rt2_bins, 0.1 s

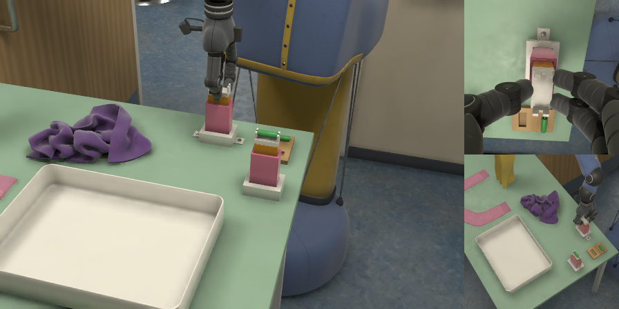R 507 37 140, -1 1 -100, -97 -26 1, 17, tips 0 -20 175, 15 20 177, -15 20 178. Camera 1507 603 803, -71 -38 -60, -48 88 2

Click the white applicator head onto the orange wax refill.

0 128 128 131 128 128 128 251 128 128 128 128 128 128 128 128 128
